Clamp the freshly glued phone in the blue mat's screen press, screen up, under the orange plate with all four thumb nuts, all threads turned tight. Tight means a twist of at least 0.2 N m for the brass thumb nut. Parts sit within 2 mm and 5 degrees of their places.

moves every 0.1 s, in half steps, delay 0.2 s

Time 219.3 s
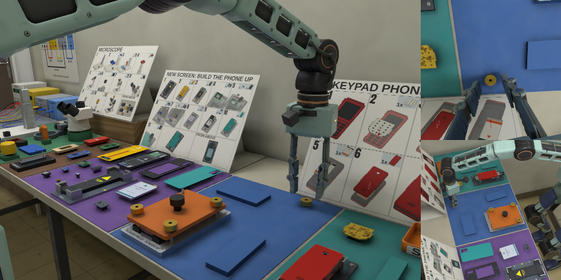C516 R555577432499600500414500551044e487475387

R502502501
R502514501
R501528498
R501530498
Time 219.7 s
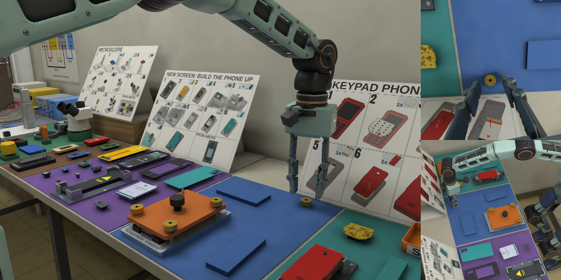C516 R555579432500600500414500551044e487476387

R501522498
R500512500
hold
hold
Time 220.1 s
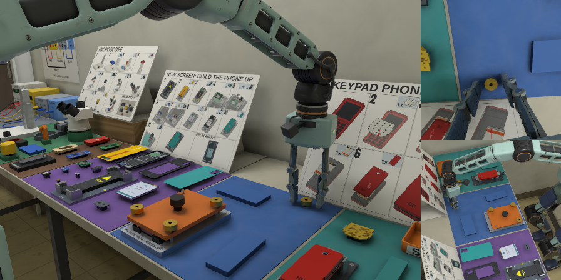C516 R555583431500600500414500551044e487478387

R500500500500500500460
R500500500500500500460
R500500500500500500460
R500500500500500500466
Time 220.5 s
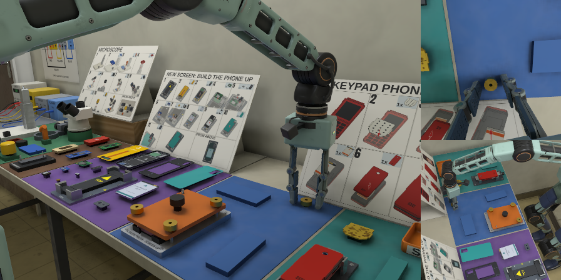C516 R555584431500600500414500551034e487478387

hold
hold
hold
hold
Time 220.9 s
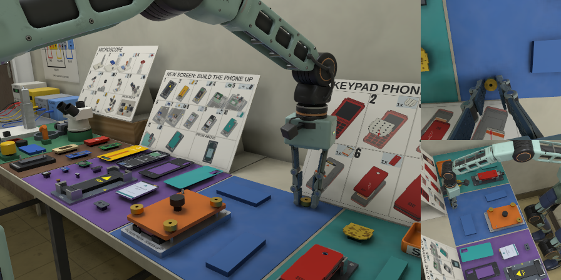C516 R555584431500600500414500551025e487478387

R500484500
R494470500500498500500
R471466499500482500500
R448474500500462500500
R430480503500434500500
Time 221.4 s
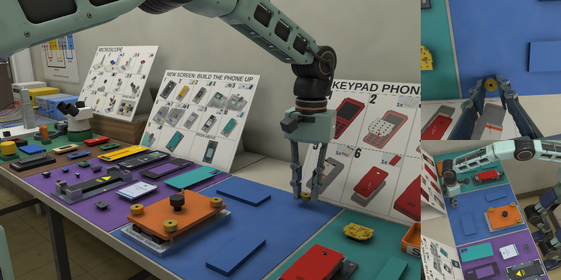C516 R553579431500600500411500546025e486473387

R422486503499410502500
R424488501499398502500
R430488501500398500500
R436490503500398500500
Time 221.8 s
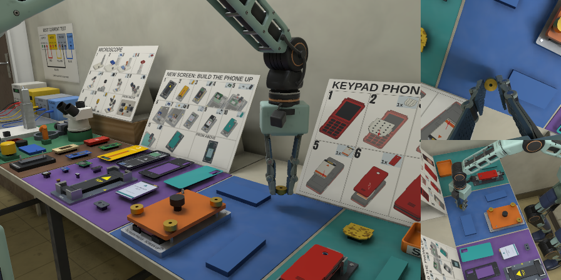C516 R537575432500600500401500487025e480459384

R441492502499398502500
R441492500499396502500
R441490500499396502500
R441490500499398502500
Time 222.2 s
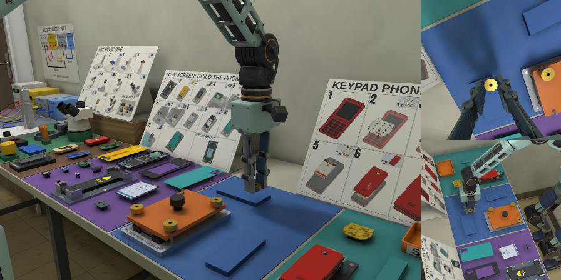C516 R524574432500600500438500421025e477451378

R441492502499398502500
R441492502500398500500
R437490501500398500500
R435490501499400502500
